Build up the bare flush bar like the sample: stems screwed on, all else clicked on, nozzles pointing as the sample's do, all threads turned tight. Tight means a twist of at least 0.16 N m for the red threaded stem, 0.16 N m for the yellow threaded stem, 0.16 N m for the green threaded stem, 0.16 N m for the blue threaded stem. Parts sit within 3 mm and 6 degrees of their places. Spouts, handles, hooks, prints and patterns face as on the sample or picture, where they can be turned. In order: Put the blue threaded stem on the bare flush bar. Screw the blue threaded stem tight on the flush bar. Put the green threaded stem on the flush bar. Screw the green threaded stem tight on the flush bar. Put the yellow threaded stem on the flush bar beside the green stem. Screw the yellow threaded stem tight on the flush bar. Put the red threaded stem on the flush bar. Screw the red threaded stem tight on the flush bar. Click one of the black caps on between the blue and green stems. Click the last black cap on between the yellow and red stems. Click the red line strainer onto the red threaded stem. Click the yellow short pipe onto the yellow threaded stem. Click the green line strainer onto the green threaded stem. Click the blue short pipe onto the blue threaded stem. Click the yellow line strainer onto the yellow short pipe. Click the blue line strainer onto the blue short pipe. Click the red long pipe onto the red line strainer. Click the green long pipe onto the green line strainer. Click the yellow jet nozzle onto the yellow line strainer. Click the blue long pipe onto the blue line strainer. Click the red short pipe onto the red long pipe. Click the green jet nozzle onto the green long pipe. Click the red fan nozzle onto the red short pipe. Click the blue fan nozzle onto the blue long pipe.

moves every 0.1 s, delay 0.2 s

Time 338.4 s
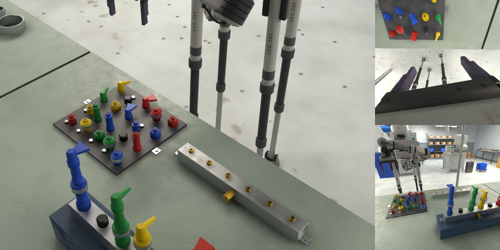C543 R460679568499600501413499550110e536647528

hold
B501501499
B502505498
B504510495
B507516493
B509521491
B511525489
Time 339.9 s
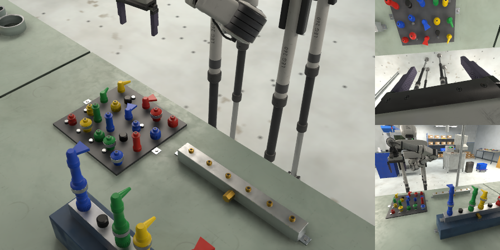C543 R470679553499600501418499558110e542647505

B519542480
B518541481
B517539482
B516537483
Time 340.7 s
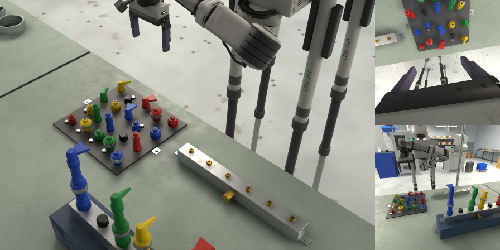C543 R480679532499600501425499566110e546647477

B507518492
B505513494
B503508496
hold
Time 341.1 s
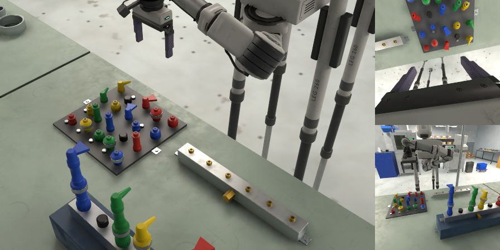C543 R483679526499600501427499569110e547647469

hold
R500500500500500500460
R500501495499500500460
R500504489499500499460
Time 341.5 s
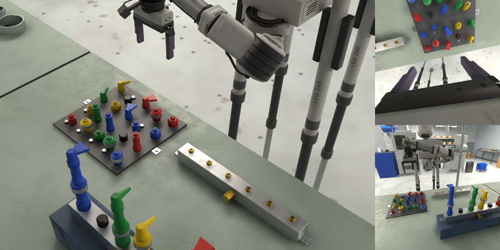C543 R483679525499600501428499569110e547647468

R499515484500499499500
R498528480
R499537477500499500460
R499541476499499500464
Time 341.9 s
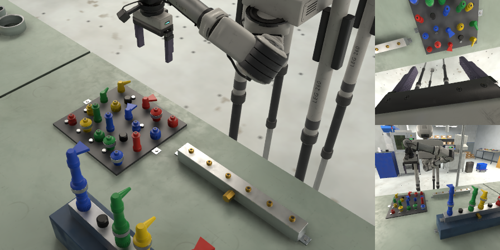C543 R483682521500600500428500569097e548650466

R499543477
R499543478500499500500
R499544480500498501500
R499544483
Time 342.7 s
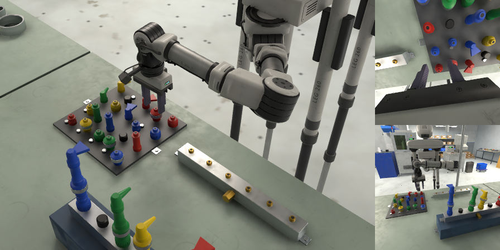C543 R482718504500600500425500566047e558672458

R500511500
R500504500
hold
hold
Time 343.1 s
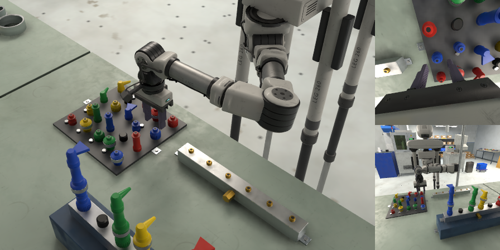C543 R482728502500600500424500566047e559677457

R499508500
R499516499
R499522499
R500523500
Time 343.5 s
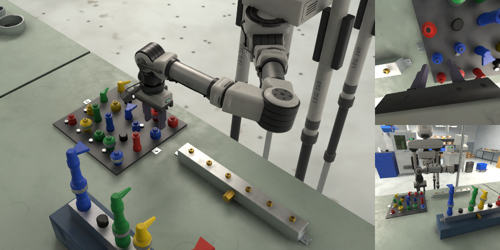C543 R482730502500600500424500565047e559678457

R500518501
R500511500
R500505500
hold
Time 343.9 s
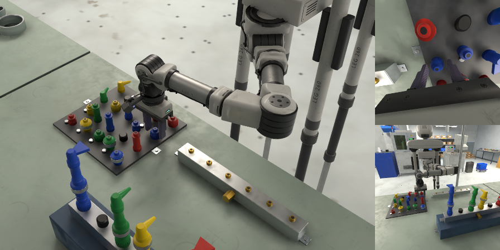C543 R481739502500600500424500565047e559682456

hold
R500500500500500500460
R500500500500500500460
R500500500500500500460
hold
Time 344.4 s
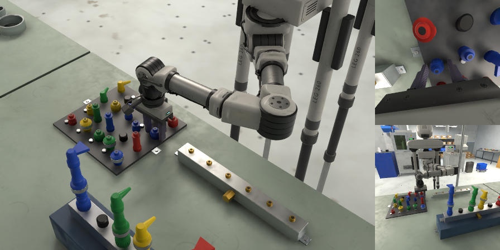C543 R481740502500600500424500565047e559683456

R500500500500500500469
hold
R500498500
R500491500500499500500
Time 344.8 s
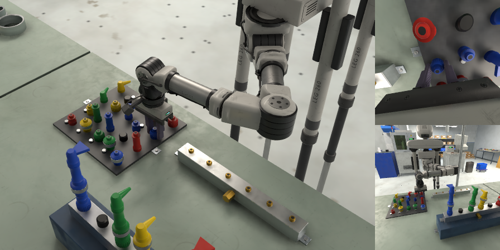C543 R481740502500600500424500565031e559683456

R501482499500498500500
R508474492500492500500
R517470484500486500500
R524471478500484500500
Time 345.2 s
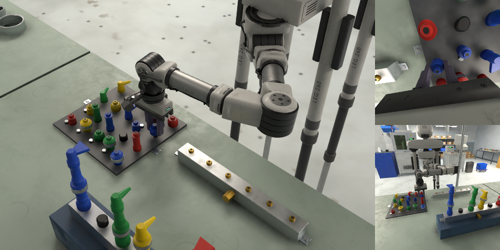C543 R481737502500600500424500564031e559681456

R527474475500483500500
R529476473500482500500
R530477472500482500500
R531479472500483499500
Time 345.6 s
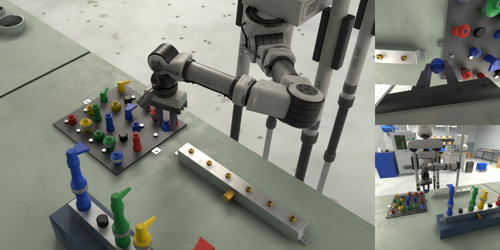C543 R492723492499600500409499542031e573675457

R529482473500484499500
R524490478500486499500
R517496484499490500500
R509500492
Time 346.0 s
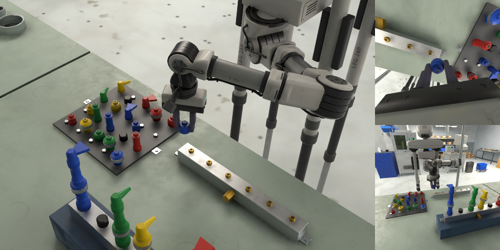C543 R504715481500600500402500521031e590671462

R503500498500499500500
R500500500
hold
R500502500
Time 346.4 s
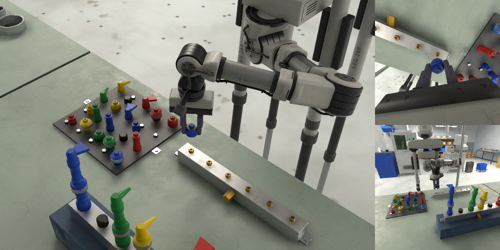C543 R509714477500600500401500513031e596671464

R499508500
R499517501
R499525501
R500528500
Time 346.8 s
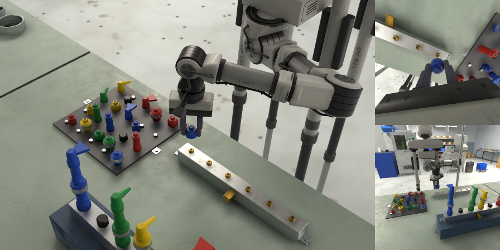C543 R508716477500600500401500512031e596672463

R500524500
R500518501
R500512500
R500508500
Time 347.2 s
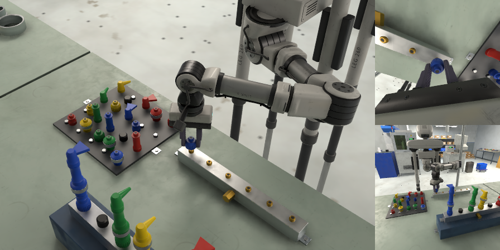C543 R508727477500600500401500512031e596677463

R500506500
R500504500500503500500
R499503500500520500500
R499502500500539500500
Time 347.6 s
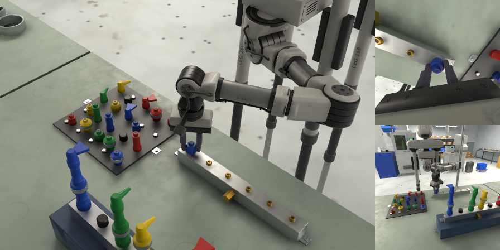C543 R508731477500600500401500512031e597679462

R499502501500547500500
R499502501501549500500
R498502501501550499500
R498502501501550499500
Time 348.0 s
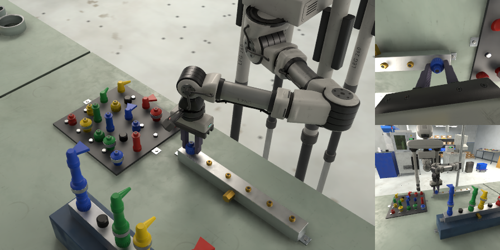C543 R509731477500600500422500562031e597682462

R498502501501550500500
R497502502500546500500
R497502502500529500500
R497502502501512500500
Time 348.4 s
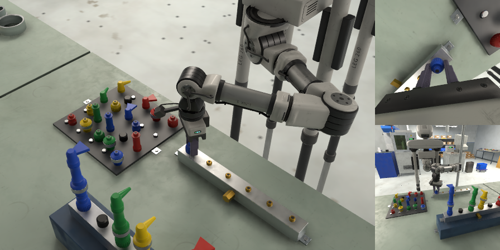C543 R509731477500600500482500598031e596685462

hold
hold
R497502503501500501515
hold
hold
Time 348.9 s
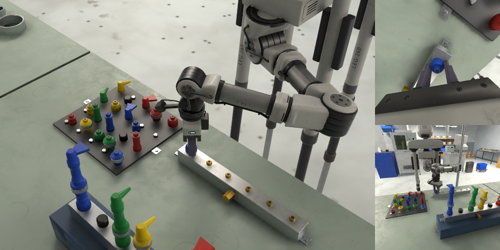C543 R509731477501600500500500600031e596686462

hold
hold
R500499500500500500500
R500500500500497500500
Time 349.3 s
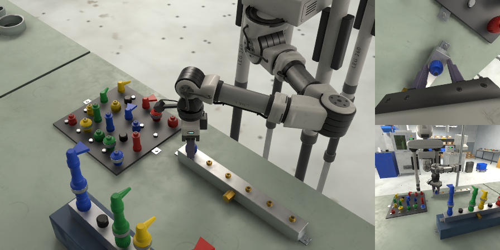C543 R508732478500600500500500600046e595686462

R500500500500478500500
R500500499499456500500
R500499499499446500500
R500499500500445500500
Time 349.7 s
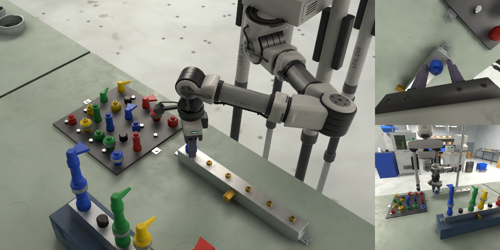C543 R508731478500600500478500597046e596686462

R500500500500444501500
R501500500499444501500
R501500500499444500500e501493501
R500499500500445500500
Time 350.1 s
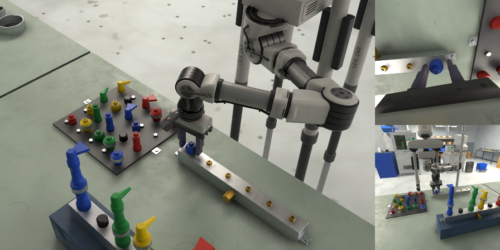C543 R508731477500600500419500558046e596681462

R500500500500445500500
R500500500500444500500
R500500500500444501500
R500499499499444501500
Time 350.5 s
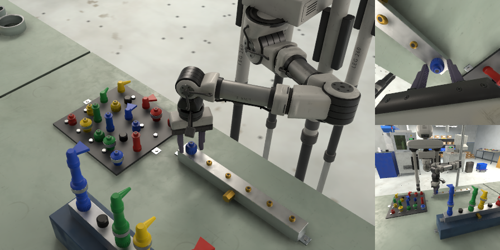C543 R508731477501600500405500470046e597677463

R500499500499444500500
R500500500500445500500
R500500500500445501500
R500500500499444500500
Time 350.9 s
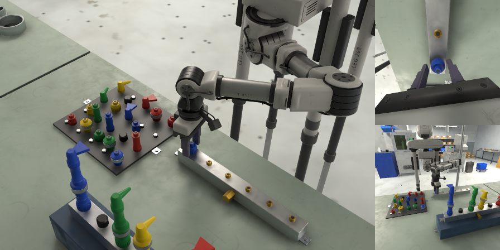C543 R508731477500600500458500409046e597671464

R500499500499444500500
R500499500500445500500
R501500499500445501500
R500500499499444501500
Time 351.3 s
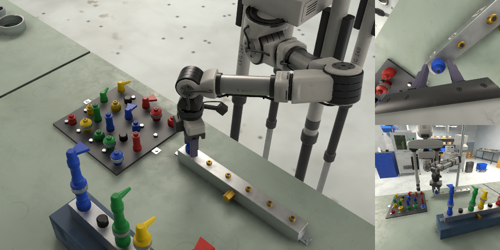C543 R508731477500600500528500404046e597665465

R500500500499444500500e500499500
R500499500500444500500e500503499
R500500500500444500500e500499500
R500500500499444500500e500503499
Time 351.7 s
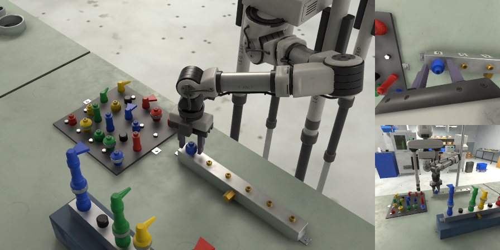C543 R508731477500600500594500465046e597660467

R500500500499445500500
R500500500500445500500
R500499500500444500500e500495501
R500499500499448500500e501505498
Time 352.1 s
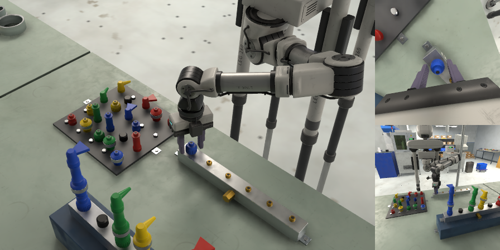C543 R508731477500600500593500536046e597660467

R500500500499467500500
R500500500500488500500
R500500500
R500500499500500500460
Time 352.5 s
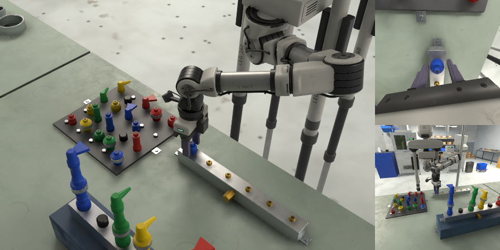C543 R508730477500600500548500588046e596659467

R500500500500500500460
R500500500500500500460
hold
hold
R500500500500501500465
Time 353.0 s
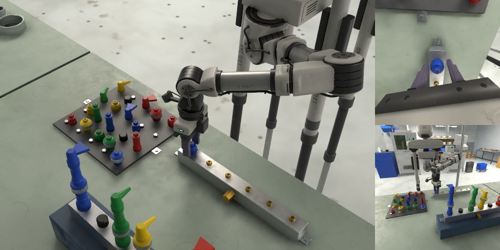C543 R508730477500600500547500588046e597659467

hold
R500500501500500500500
hold
hold
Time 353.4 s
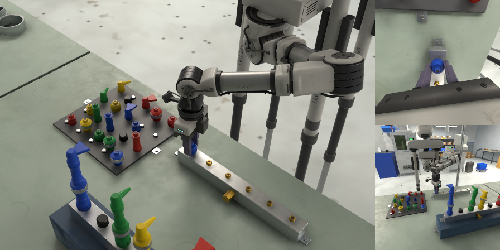C543 R508730477500600500548500588031e597659467

R500500501500523500500
R500500501500546500500
R500500501501555500500
R500500501501556500500e501521494
R500500501501556500500
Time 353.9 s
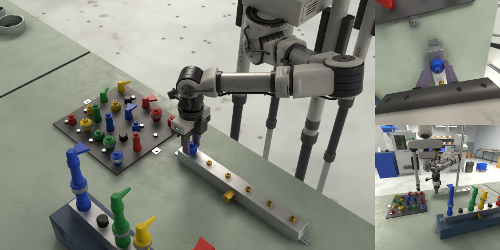C543 R508730477500600500566500575031e597661467

R500500501501556499500
R500500501501556499500
R500500501501556499500
R500500501501556499500
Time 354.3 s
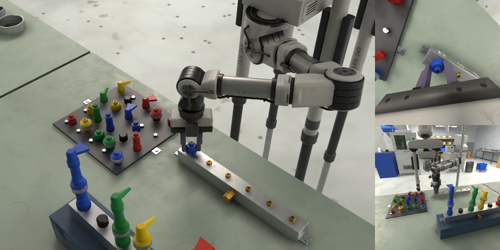C543 R508730477499600500600501503031e598669465

R500500501501556499500e497517496
R500500501500556499500
R499500501500556499500
R499500501500555499500
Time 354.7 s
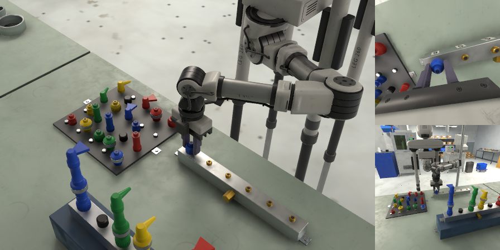C543 R508731477499600500570500428031e598675463

R499500501500555499500
R499500501500556499500
R499500502501556500500e497514498
R499500502501556500500
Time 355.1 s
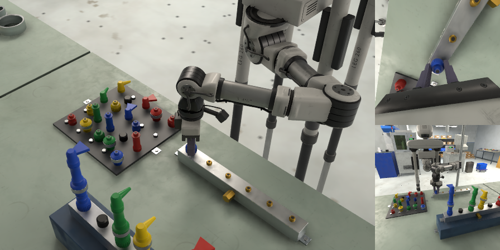C543 R508731477500600500485500401031e597680463

R500500502501556500500
R500500502501556499500e499498500
R500500502501556499500e500491501
R500500502501556499500
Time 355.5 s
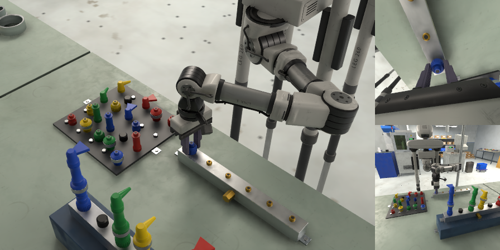C543 R508731477500600499417499444031e596684462

R500500502501556499500
R500500502501556498500
R500500502501556498500e497496499
R500500502501556498500e498488500
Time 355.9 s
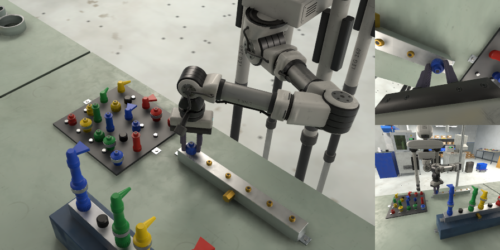C543 R508731477499600499401499513031e597684462

R501500502500555498500
R501500502500555498500
R501500502500552498500
R501500502500533499500
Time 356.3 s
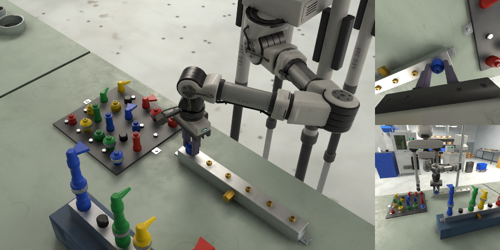C543 R508731477499600500451499587031e597683462

R501500502500513499500
hold
hold
R501500502500499499515
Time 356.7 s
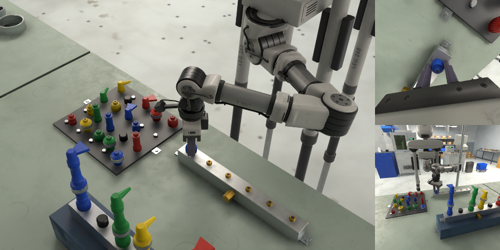C543 R508731477499600500499500600031e596686462

hold
hold
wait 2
R500500500
R500500499500496500500
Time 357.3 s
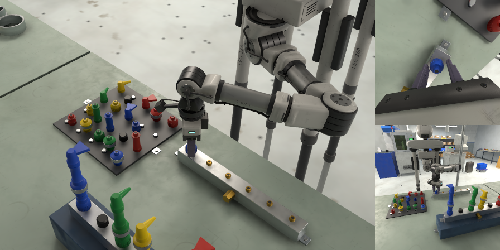C543 R509731477500600500499500600046e596686462

R500500500500477500500
R500500500499456500500
R500500500499446500500
R500500500500445501500
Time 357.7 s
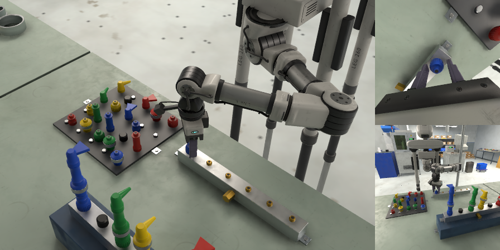C543 R508731477500600500476500597046e596685462

R500500500500445501500
R500500500499444500500
R500500500499444500500
R500500500500444500500
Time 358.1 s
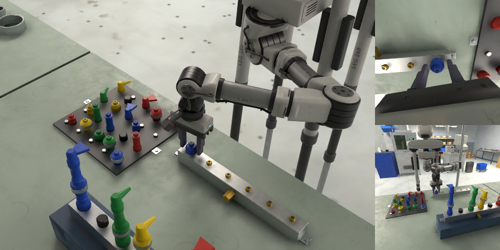C543 R509731477500600500418500558046e597680463

R500500500500444501500
R500500500499445501500
R500500500499445500500
R500500500500444500500
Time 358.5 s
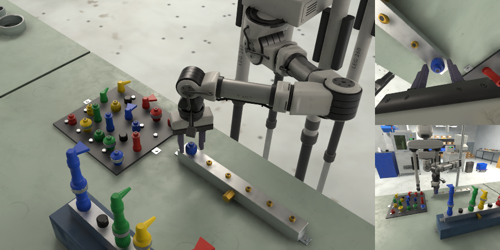C543 R508731477500600500402500478046e597674463

R500500500500444501500
R500500499500444501500
R500500500500445500500e500489502
R500500500499445500500
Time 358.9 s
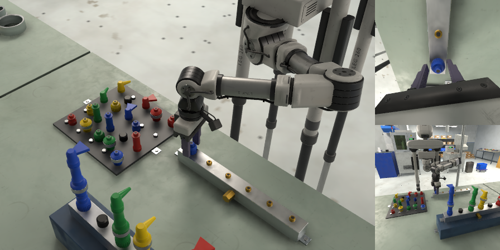C543 R508731477500600500459500409046e597668465

R500500500499444500500
R500500500499444500500
R500499500500444501500e500494503
R500500500500444501500e501503500
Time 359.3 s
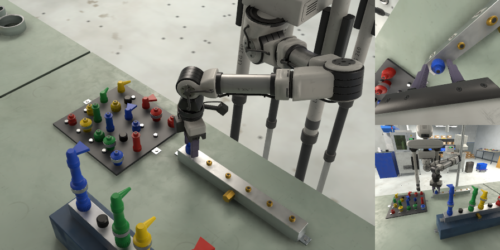C543 R508731477500600500539500408046e597662466

R500500500500445500500
R500500500499445500500e499499500
R500500500499444500500e500503499
R500500500499444500500
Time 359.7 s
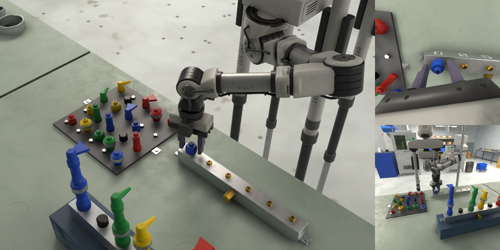C543 R508731477500600500594500466046e597660467

R500500500500444500500e500503499
R500500500500445500500e501504499
R500500499499445500500
R500500500499448500500
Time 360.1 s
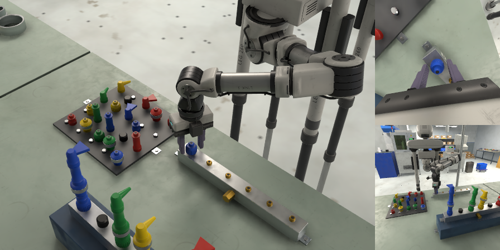C543 R508731477500600500588500547046e597660467

R500500501499467500500
R500500500500488500500
hold
R500500500500500500460
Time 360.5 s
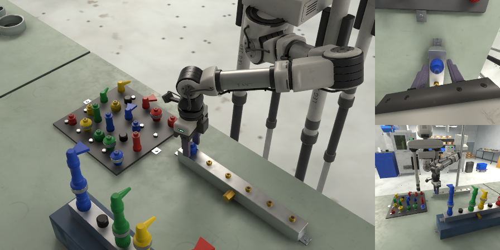C543 R508731477500600500548500588046e596655468

R500500500500500500460
R500500500500500500460
R500500500500500500460
R500500501500500500469
